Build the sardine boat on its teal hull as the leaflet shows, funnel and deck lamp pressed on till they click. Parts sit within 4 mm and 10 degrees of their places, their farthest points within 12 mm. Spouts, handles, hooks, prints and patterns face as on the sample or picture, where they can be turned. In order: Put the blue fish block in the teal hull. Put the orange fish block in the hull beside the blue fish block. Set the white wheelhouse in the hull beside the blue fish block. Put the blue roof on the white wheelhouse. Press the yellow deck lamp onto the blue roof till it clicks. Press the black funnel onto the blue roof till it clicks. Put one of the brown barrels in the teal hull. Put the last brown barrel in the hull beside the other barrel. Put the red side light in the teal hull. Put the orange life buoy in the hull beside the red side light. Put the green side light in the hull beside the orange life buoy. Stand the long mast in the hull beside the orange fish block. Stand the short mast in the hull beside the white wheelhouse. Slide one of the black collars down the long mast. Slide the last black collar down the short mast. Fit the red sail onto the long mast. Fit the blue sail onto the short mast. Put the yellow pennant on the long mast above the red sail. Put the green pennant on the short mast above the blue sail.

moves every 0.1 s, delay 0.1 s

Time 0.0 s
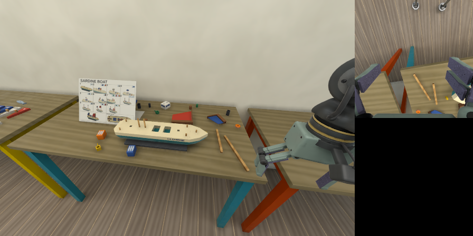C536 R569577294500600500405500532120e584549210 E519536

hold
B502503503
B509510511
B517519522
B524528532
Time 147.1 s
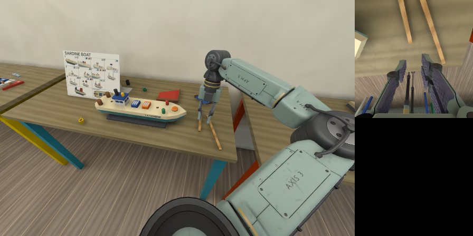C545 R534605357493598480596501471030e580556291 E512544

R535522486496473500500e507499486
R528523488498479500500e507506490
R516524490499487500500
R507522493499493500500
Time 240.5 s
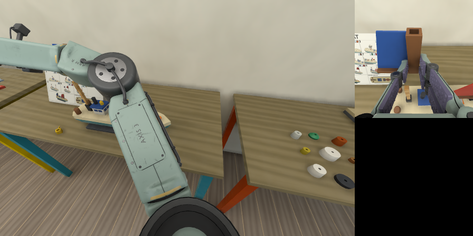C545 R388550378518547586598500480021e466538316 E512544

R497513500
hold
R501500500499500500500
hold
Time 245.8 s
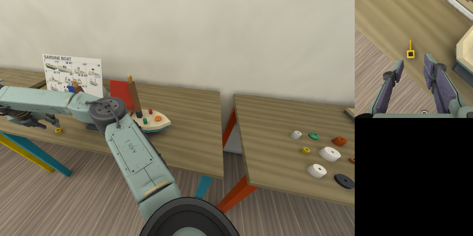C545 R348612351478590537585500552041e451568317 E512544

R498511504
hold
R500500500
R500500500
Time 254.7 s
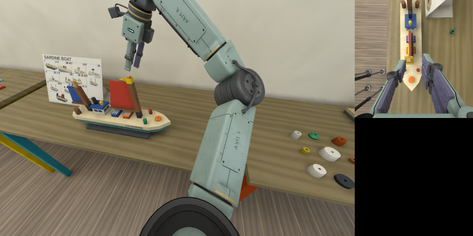C545 R457545370459591509521500598032e540547323 E512544

R476499553501508504504
R475501553502509505500
R476503550503509505500
R479508544503509504500
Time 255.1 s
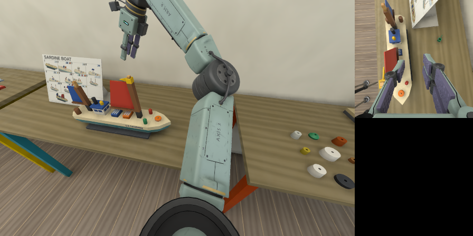C545 R448544390455588514531501595036e523544327 E512544

R482516538503509504500
R484529536503509504500
R485541534503510505503
R486550530504512506500
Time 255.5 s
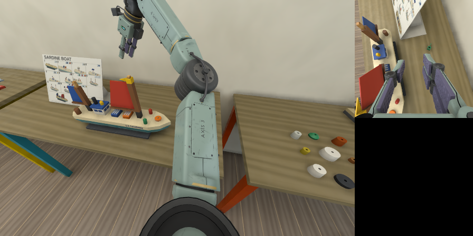C545 R440550407452585522543500591036e512546330 E512544

R488555526504512506500e518540510
R490556522504511505500
R490558520504511505500
R491560519504511505500
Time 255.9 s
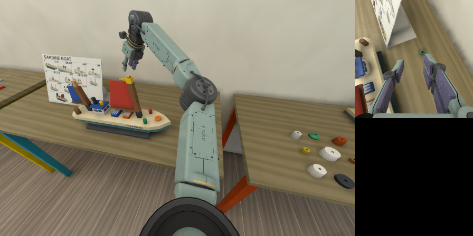C545 R434572418450580534557500582039e517560334 E512544

R491559518504510505500
R491557518504509504500
R489557518503508503500
R487555520503507503500
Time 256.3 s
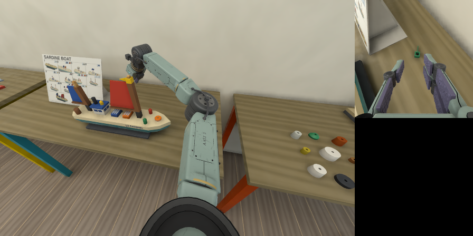C545 R431596427451574546568500573039e521574335 E512544

R486549520503506502500
R487538517502504501500
R488525513
R494511507
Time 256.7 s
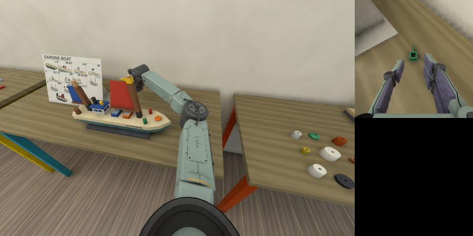C545 R425617434453571552574500567039e514584336 E512544

hold
hold
hold
R493507507500501501500
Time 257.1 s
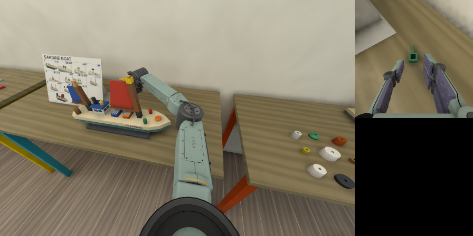C545 R423619436453571552574500567039e511585336 E512544

R487515514
R484520516
R487518514
R492511508
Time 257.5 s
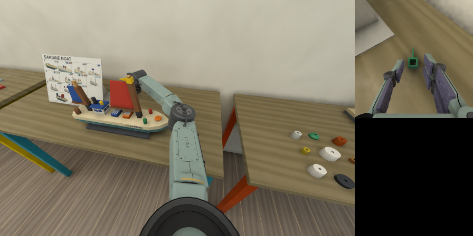C545 R419624441453571552575501567039e502587336 E512544

hold
hold
R500501500500500500460
hold
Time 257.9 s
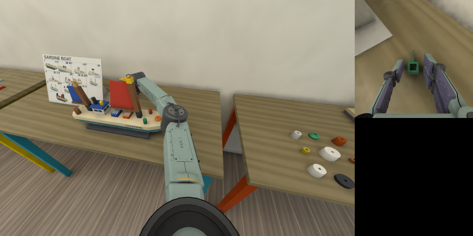C545 R417627443453571553575500567039e497588336 E512544

hold
hold
hold
hold
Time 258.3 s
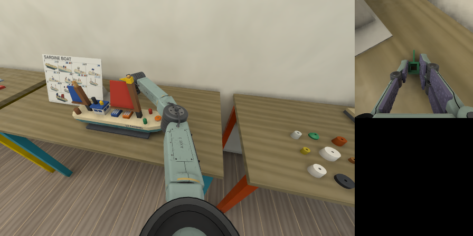C545 R417627443453571553575500567022e497588336 E512544

hold
hold
hold
hold
